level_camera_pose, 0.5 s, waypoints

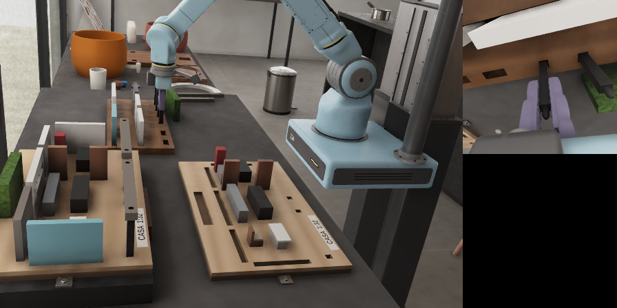R -150 433 1303, 0 100 0, -22 0 98, 10. Base. Camera 508, 4 40 92, 99 -11 0
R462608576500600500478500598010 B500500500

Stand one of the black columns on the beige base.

R476600566500600500478500597008
